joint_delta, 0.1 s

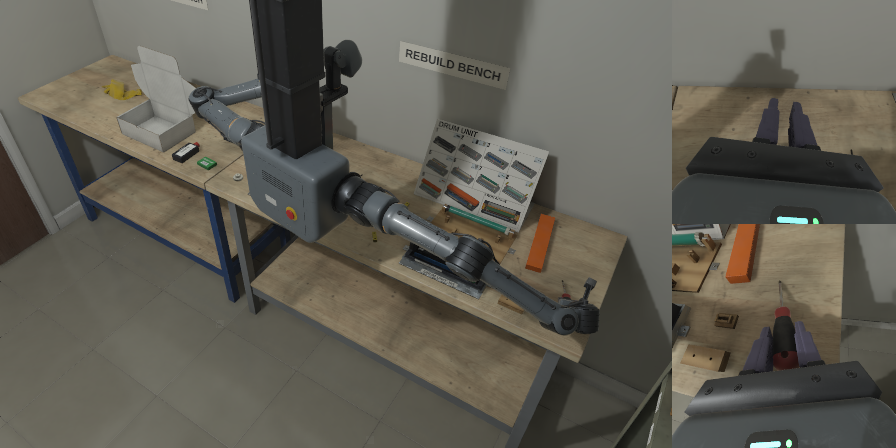R joints 24 98 -80 51 32 64 -83, 342 -790 55, 69 35 -63, 45 -89 0, 32. L joints 35 90 -20 136 -64 -24 -50, 484 380 192, 77 0 -64, 0 -100 0, 18. Torso joints 348. Base. Camera -863 -996 1316, 53 52 -67, 69 -73 -2

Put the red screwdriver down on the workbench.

R517482466480517499505496 L500501500500500501500500 B500500500
